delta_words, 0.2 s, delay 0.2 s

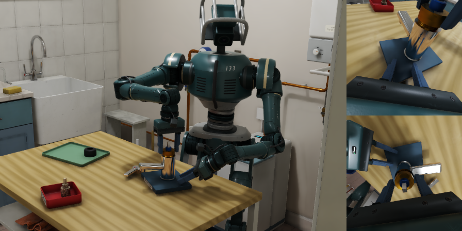R -7 612 1654, -1 100 0, -91 -1 -41, 56. L 48 716 1619, -83 54 15, 18 0 98, 40. Base. Camera 753, 1 28 96, 100 -2 0

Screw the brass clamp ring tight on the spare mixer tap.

R left 1 down 2 near 1 tipaway 0 close 44 L right 3 down 21 away 1 tipright 3 B500500500
